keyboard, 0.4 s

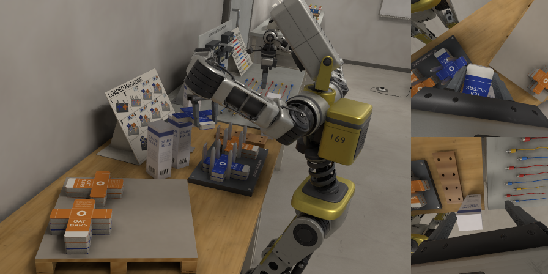R 315 528 1864, 0 100 0, 14 0 99, 110. L 46 515 1290, 12 96 -24, -88 0 -47, 56. Base. Camera 771, 4 40 91, 100 -9 0

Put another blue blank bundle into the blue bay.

L> d59 f19 w27 q17 x14
